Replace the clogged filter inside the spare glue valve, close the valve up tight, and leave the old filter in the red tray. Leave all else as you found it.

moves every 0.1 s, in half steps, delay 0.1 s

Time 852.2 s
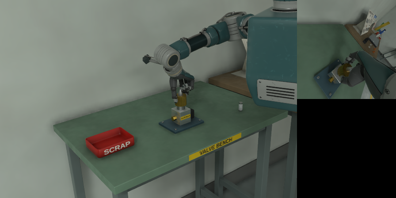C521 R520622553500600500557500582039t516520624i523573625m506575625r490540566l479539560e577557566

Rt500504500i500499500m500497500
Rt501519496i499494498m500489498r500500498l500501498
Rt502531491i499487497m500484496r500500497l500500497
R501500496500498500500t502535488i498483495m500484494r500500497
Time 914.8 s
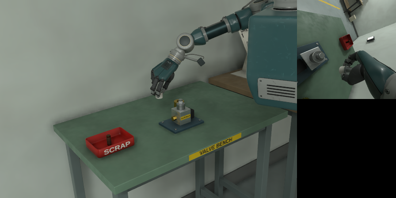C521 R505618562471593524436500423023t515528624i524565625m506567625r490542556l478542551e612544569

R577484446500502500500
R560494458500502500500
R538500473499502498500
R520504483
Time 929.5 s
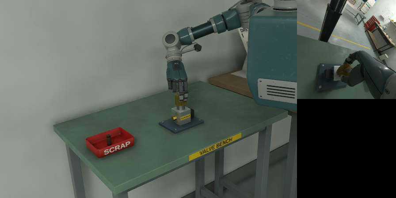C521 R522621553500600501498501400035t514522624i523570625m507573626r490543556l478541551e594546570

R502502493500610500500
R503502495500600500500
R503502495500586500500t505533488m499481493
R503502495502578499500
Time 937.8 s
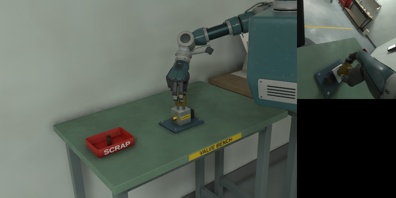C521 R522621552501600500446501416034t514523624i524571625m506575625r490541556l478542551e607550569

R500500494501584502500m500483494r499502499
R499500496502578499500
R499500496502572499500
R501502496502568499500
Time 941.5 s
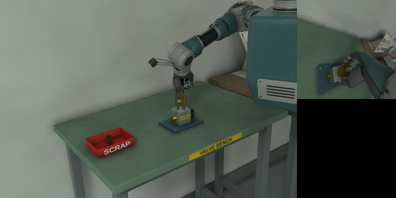C521 R520621552501600500501500600054t515512624i524581625m507581625r490540561l478539557e586548569

R502498493499382503500r500501503l501500501e623488499
R505498494499388503500
R505498494499396503500l500500501
R503498497499410503500
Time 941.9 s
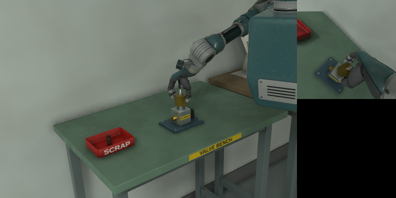C521 R520621551501600500426501567054t515512624i524581625m506581625r490540565l479539559e610546569

R501498497499422503500
R502498499499430503500
R502498499499434503500
R502498499499438503500
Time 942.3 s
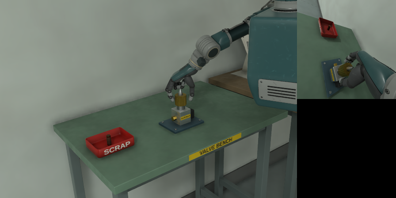C521 R521621551501600500400501507054t515512624i524581625m506581625r490540566l478539560e621545567

R502498499501440502500
R502498499501440502500
R501498497500436500500e481510506
R501498497498426501500
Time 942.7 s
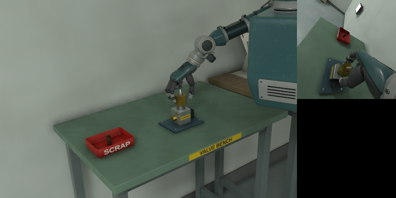C521 R522621552500600501405500470054t515512624i524581625m506581625r490540566l478539560e620545567

R501496497498420501500
R502496499498410501500
R502498499500396500500
R500500500501386502500e409542505
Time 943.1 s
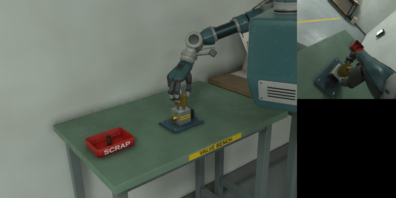C521 R522621552500600500437500423054t515512624i524581625m506581625r490540566l478539560e611547569

R498500501500384500500
R501502502499384498500
R498498501500382500500e393496492
R498498501502382499500t500503500i500499500m500499500
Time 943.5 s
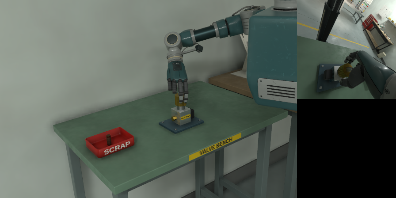C521 R521622553499600499525499403054t515512624i524581625m506581625r490540566l478539560e587553569

R498496501504382499500t500508500i499496500m500497500r500500499l501500498e415488485
R498500501504382499500t500504500i500496500m500496500r500500501l501500500e432486484
R496498501502382499500t500508500i500495500m500496500r500500499l500500499
R497498499502408499500t500501500i500498500m500499500r500500501l500500501
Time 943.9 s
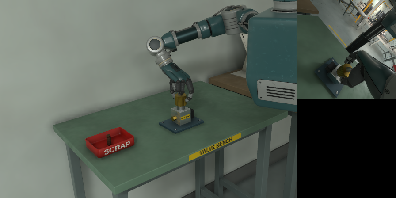C521 R521621553499600499585500447046t515518624i523578625m506579625r490540565l479539559e575551566

R499500498504454499500t500505500i500494500m500494500
Rt500498500m500490500
Ri500495500m500493500
Rt500506499m500498499
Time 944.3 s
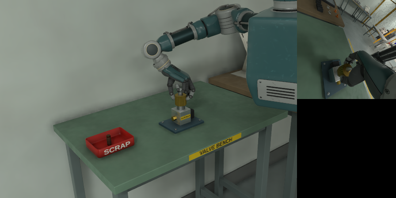C521 R520621553500600499599500486038t515520624i524573625m506574626r490540566l479539560e570550565

Rt501522495i499493498m500493497r500500497l500500498
Rt503534490i498487497m500487495
Rt503535488i498484495m500484494r500500497l501500497
R502498499500526500500t502525493i499487497m500487496r500500497l501501497e507496502
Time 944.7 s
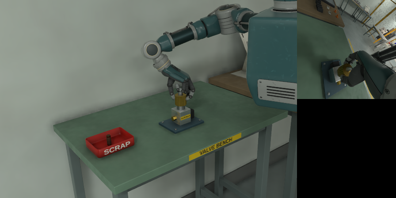C521 R520622554500600500599500486035t515522624i524571625m506573625r490540564l479539558e570550565

R504498499500570500500t501522494i499489497m500488496r500500497
R505498496500604500500t502522494r500500497l500500498
R505498496500616500500t503526492i498488497m500486495r500500497l500500498e559510515
R505498494500616500500t504524493l500500498
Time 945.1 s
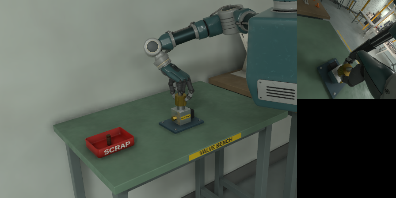C521 R521621554500600500584500445035t514522624i524571625m506574625r490540561l479540555e575551566

R505498494502616499500t504526492r500501497l500501498
R505498494500618500500t505529491i498486497m499484495l500501498e596500512
R504500492501618502500t505532489i498484496m499483494
R504500492501618502500r499501499l500501499
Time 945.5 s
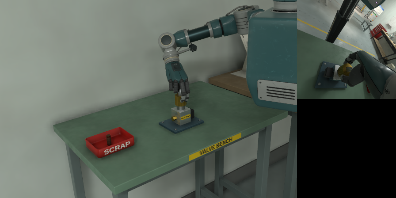C521 R522622553501600500514500401035t514523624i524571625m506574625r491541557l479541552e591552569

R502500493500618500500l500501499e607488494
R500500494500610500500r499501499
R500500494500594500500
R501500496503582501500
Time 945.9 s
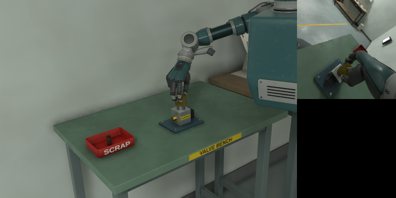C521 R522621552501600500436501424034t515523624i524571625m506574625r490542556l478542551e612550569

R501502496502576499500
R501502496502570499500
R501502496502566499500
R501502496502566499500
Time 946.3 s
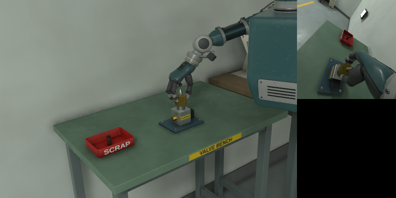C521 R521621552501600500403501475034t515523624i524571625m506574625r490542556l478542551e622549566

R501502497502568499500
R501502497502568499500
R501502497502570499500
R501502497502578499500
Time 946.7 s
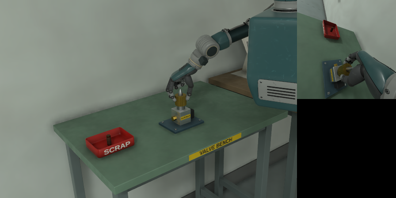C521 R521621551500600499402500517034t516523624i524571625m506574625r490542556l478542551e622550566

R499500498504592499500
R499500498504604499500e412518515
R498500501502612499500
R498500501501616497500
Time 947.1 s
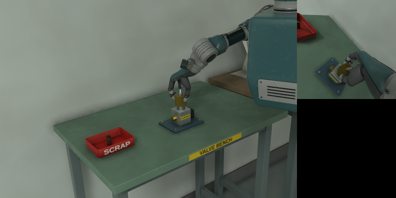C521 R520621551499600499432500573034t516523624i524571625m506574625r490542556l478542551e610553569

R501500502501618497500e383530495
R501498502501618497500e394522489
R501498502501616497500e400488488
R500498500501598497500e419464490
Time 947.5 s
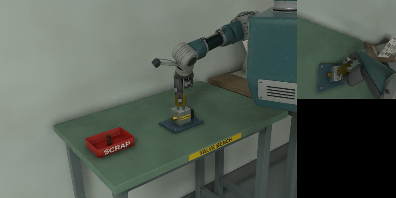C521 R519621552499600499511501599034t517523624i524571625m506573625r490542556l478542551e587558568

R502496499504556499500
R502496499502518499500
Rt502527492i498487497m500486496r500501499
R501498497t502526492m500487496
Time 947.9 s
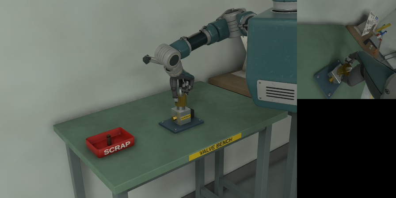C521 R519622553500600500554500584034t516523624i524571625m506573625r490542556l478542551e577554567

Rt501516496i499492498m500492498r500501500
Rt500503500i500498500m500498500r500499500
Rt500499500i500501500m500501500
Rt500499500i500502500m500501500
Rt500499500i500502500m500502500
Rt500499500i500502500m500503500
Rt499495500i500504500m500505500r500500503l500499502
Rt499496500m500503500r500499503l500499503
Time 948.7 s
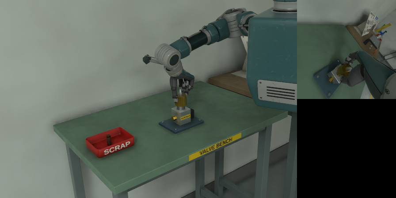C521 R520621553500600500554500584041t517519624i525574625m506576626r490542556l478542551e576554567

Rt499498500i499502500m500500499r500499507l501497504
Rt499500500m500498500l501499505
R501498497500482500500t499497500i499504500m500503500r500500503
R501500496500438500500r500500502l500500503e535478510
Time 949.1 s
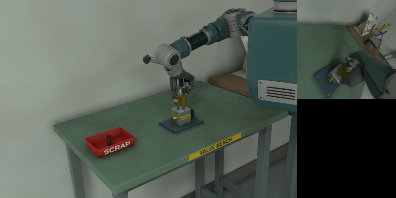C521 R519621553500600500553500585047t515516624i524577625m506578625r490540563l479539556e577554567

R503500495500402500500r500500502
R504498492498386501500r500500502
R504500492498384501500r500500502l501500501e604478511
R504500492500382500500
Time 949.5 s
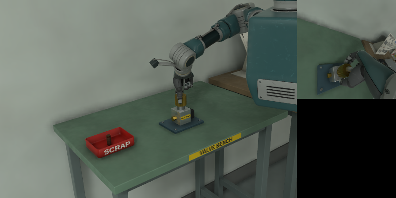C521 R520622552500600500496500600053t515513624i523581625m506581625r490540565l478539558e588550569

R502500493501384502500
R505498494499386503500
R505498496499392503500
R504498499499410503500
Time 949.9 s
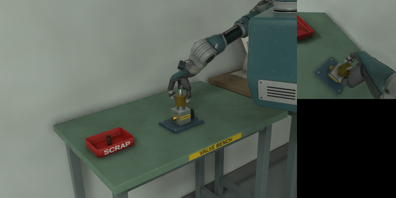C521 R520622551501600500422501563053t515513624i523581625m506582625r490540566l479539559e611547569

R501500497498426501500
R501498497498432501500
R501498497499434503500
R504498499499438503500
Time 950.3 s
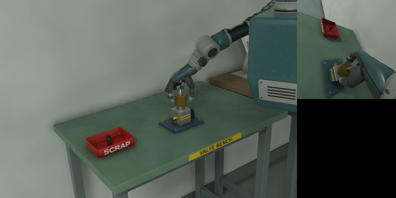C521 R521622551501600500400501509053t515513624i523581625m506582625r490540566l479539559e621546567

R504498499498440501500
R502498499500440500500
R499498498501432502500
R501498497499424503500
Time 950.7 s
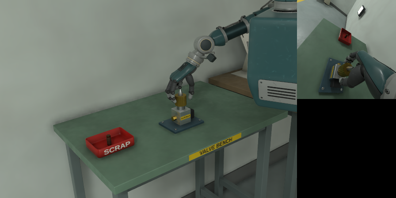C521 R522622552501600500406501465053t515513624i523581625m506582625r490540566l479539559e620546567

R501498497498418501500
R502498499500406500500
R500498500500392500500
R500498500498384501500e405536505
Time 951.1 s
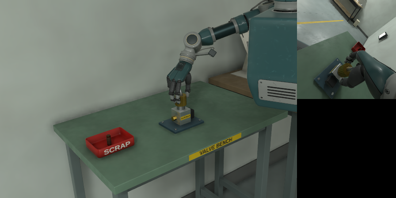C521 R522622552500600501443501418053t515513624i523581625m506582625r490540566l479539559e610548569

R500498500500382500500
R501500502500382500500e400512494
R499498503502382499500t500501500i500499500m500498500e394494489
R498498501504382499500t500505500i500498500
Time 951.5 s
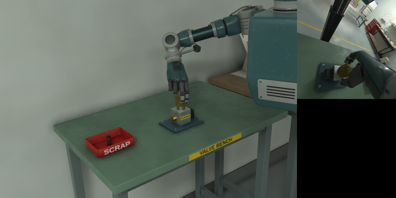C521 R522622553499600499524499403053t515513624i523581625m506582625r490540566l479539559e590553569

R497498499504384499500t500502500e419488483
R498500501502384499500t500504500i500498500m500498500
R496498501502388499500t501511499i500494500m500494499r500500498l500500498e447484485
R497500499504424499500t500504500i500496500m500496500r500500501l500500501
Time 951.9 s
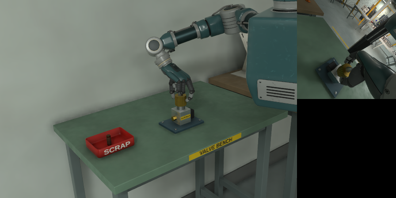C521 R521622553499600499589500454048t515516625i523579625m506579625r490540566l479539559e574550566

R499498498t500504500i500492500m500492500r500500501l500500501
R502500499502494499500t499497500m500501500
Ri500495500
Rt500512498i500496499m500495499r500500499l500500499
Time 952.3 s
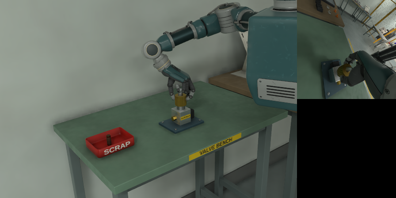C521 R521622554500600499599500486038t515520625i523572626m506574625r490540566l479539560e570549565

Rt502523495i499490497m500488497r500500497l500500497
Rt501518496i499492498m500490498l501500497
R501498497502506499500t501518496i499490498m500490498r500500497
R503498497500542500500t501521494i499489497m500488496r500500497l501501497
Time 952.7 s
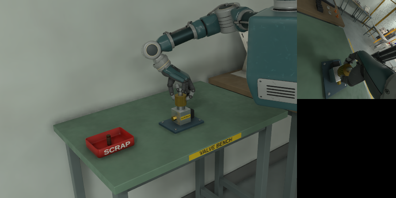C521 R520622554500600500599500486035t515522624i524571625m506574625r490540564l479539557e570549565

R505500496500586500500t502523494i499488497
R505500496500612500500r500500497l500500498e550512514
R505498494500616500500t503525493i498488497m499487496r500500497l500500498
R505498494500616500500t503528491i498486496m499485495l500500498
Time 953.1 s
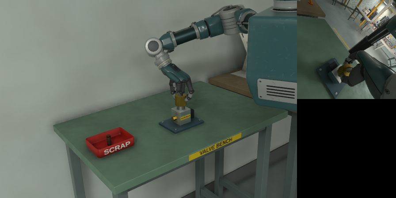C521 R521622554500600500571500430035t515522624i524570625m507574625r490540560l479540554e579551568

R505500494500616500500t504532489i498485496m499484495r500501497l500501498e592504513
R502500493500616500500t504533488i498484495m499483494
R502500493502616499500l500501499e602494504
R502500493503618501500r499501499l500501499
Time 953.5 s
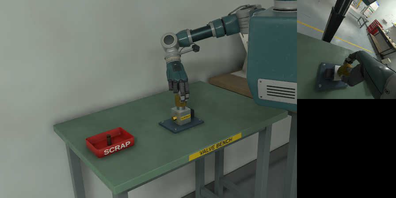C521 R522622553501600500505500400034t515523624i524570625m507574625r490541557l479541552e594552570

R500500494501616502500
R500500494501602502500
R501500496500588500500i497483495r500502499e560488490
R501502496502580499500
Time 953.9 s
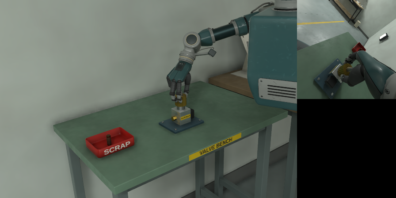C521 R522622552500600500425500434034t515523624i524570625m506574625r490542556l478542551e616550568

R501502496502574499500
R501502497502568499500
R501502497502564499500
R501502497502564499500
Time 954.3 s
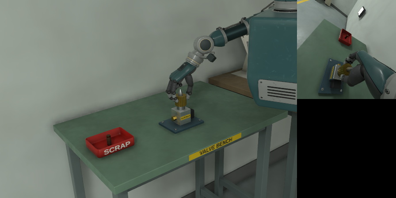C521 R521622551500600500403500475034t515523624i523571625m506574625r490543556l478542551e622549566

R499502498502568499500
R500502500501570497500
R500502500501572497500
R500502500501584497500
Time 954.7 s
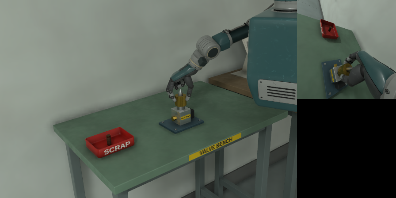C521 R520622551500600499404500528034t516523624i523571625m506574625r490543556l478542551e620550567

R500500500504598499500
R501500502504608499500e404518514
R499500503501614497500
R501500502501618497500
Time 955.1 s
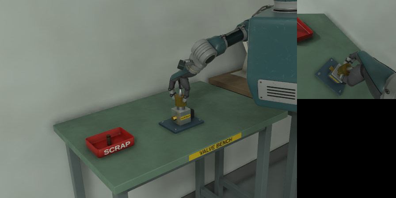C521 R520622551499600500447500585034t517523624i524571625m506574625r490543556l478542551e602555569

R501498502501618497500e389528493
R503498501501616497500e400518488
R503498501501614497500e408486487
R503498501502582499500e436470491
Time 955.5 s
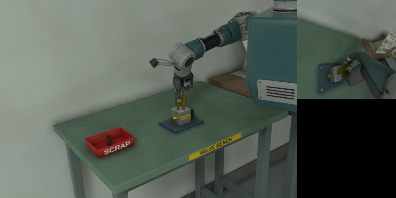C521 R519622552499600499529501596034t517523624i523571625m506573625r490543556l478542551e580557567

R504498499502538499500t500532488
hold
R503498497
Rt500530490i499485496m500485495
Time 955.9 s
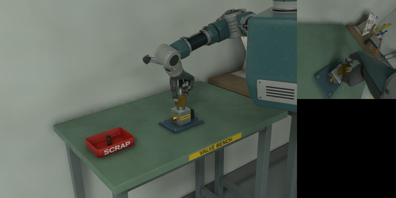C521 R519622553499600500554500584034t516522624i523570625m506573625r490543556l478542551e577555567

Rt500514497i499493499m500493498
Rt500499500i499500500m500501500
Ri499501500
Rt500499500i500502500m500502500
Rt500499500i500502500m500502500
Rt499497500i500504500m500504500
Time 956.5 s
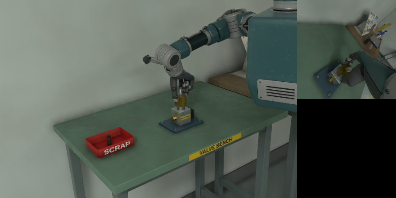C521 R520622553500600500554500584039t517519624i523572625m506575625r490543556l478542551e577555567

Rt498495500i500504500r500498504l501498502
Rt498497500m500501500r500499503l501498505
Rt499499500r500498507l500499504
R499498498500498500500t500499500i500502500m500500501r500499504l500499503
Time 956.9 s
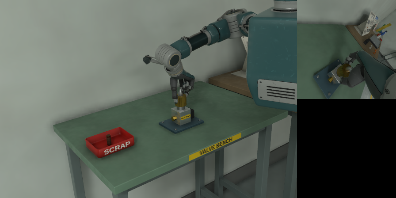C521 R520622553500600500554500584047t516515624i523576625m506578625r490542559l479540553e577555567

R499498496500466500500t500497500i500505500m500503500r500500504l500500502e512476505
R501500496500420500500i500504500r500500502e542462512
R504498492500392500500m500503500r500500502l500500502
R506500492500386500500r500500502
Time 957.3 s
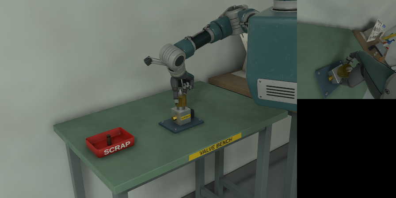C521 R519622553500600500529500596052t515513624i523581625m506580625r490541564l478540557e580551568

R502498493500384500500r500500502l500500502
R502500493498382501500r500499501
R503498495499386503500l501500501
R505498496499390503500e609488487
